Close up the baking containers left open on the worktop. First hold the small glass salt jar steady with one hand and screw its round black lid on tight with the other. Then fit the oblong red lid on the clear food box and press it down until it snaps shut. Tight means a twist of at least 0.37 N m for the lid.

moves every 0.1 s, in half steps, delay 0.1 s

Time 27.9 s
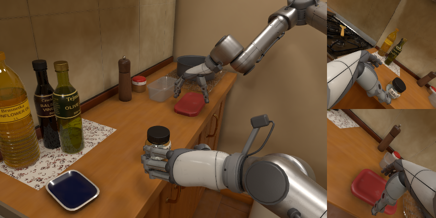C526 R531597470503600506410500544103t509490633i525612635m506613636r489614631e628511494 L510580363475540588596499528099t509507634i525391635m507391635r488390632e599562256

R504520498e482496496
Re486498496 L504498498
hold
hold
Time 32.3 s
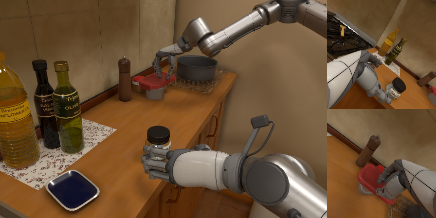C526 R504583492494599510413490548018t516535634i525562635m507577635r489582631e615510490 L510580363475540588596499528099t509507634i525391635m507391635r488390632e599562256

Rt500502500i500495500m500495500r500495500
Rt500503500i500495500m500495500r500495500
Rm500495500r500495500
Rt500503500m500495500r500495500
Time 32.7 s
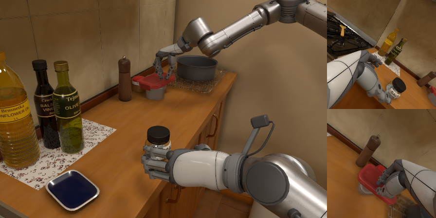C526 R504583492494599510413490548009t516538634i525556636m507571635r489576631e615510490 L510580363475540588596499528099t509507634i525391635m507391635r488390632e599562256

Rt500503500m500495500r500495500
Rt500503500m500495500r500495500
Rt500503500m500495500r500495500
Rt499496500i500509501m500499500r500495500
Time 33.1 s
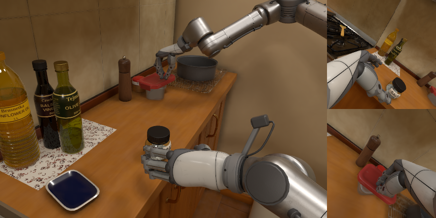C526 R504583492494599510413490548002t517541634i525555636m507565635r489570631e615510490 L510580363475540588596499528099t509507634i525391635m507391635r488390632e599562256

Rt499492500i500511501m500504500r499500500
Rt498489500i500510499m500508500r499505500
Rt498488500i500511500m500510500r500508500
Rt498488500i500510499m500510500r500509500
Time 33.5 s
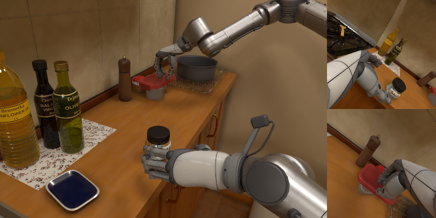C526 R504583492494599510413490548018t516533634i525565635m507569635r488570631e615510490 L510580363475540588596499528099t509507634i525391635m507391635r488390632e599562256

Rt498488500i500512500m500511500r500509500
Rt498489500i500513500m500511500r500510500
Rt498489500i500515500m500512500r500511500
Rt498489500i500514500m500512500r500512500
